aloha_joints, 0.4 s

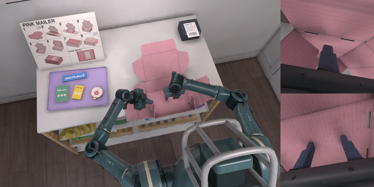R joints 69 14 -77 79 68 -93 61, 497 -34 815, 1 0 -100, 1 -100 0, 60. L joints 53 41 -60 88 102 -69 118, 486 101 838, -5 -70 -71, 100 -7 0, 0. Torso joints 343. Base. Camera 24 242 2032, 40 -7 -91, -22 -98 -2
[0.931, 0.718, -1.043, 1.530, 1.774, -1.200, 2.058, 0.00, 1.206, 0.252, -1.346, 1.375, 1.192, -1.621, 1.058, 0.54, 0.343, 0.000, 0.000, 0.000]

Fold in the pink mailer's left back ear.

[0.892, 0.801, -0.948, 1.366, 1.939, -1.186, 1.900, 0.01, 1.195, 0.245, -1.359, 1.357, 1.178, -1.609, 1.060, 0.55, 0.343, 0.000, 0.000, 0.000]
